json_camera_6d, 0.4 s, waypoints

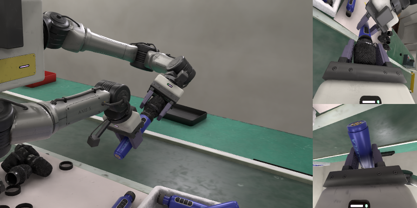R -73 101 1071, 24 70 67, -81 -24 54, 36. L -11 15 1126, -52 71 -48, -82 -58 4, 53. Camera 581, 7 -94 -32
{"right": {"position": [-0.073, 0.101, 1.071], "rotation": [-0.538, 0.669, -0.512, -0.808, -0.238, 0.538], "gripper": 0.036}, "left": {"position": [-0.011, 0.015, 1.126], "rotation": [0.246, -0.409, -0.879, -0.816, -0.576, 0.040], "gripper": 0.053}}

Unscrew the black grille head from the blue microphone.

{"right": {"position": [-0.073, 0.100, 1.071], "rotation": [-0.538, 0.670, -0.511, -0.808, -0.238, 0.539], "gripper": 0.000}, "left": {"position": [-0.011, 0.015, 1.126], "rotation": [0.218, -0.425, -0.878, -0.825, -0.561, 0.067], "gripper": 0.068}}
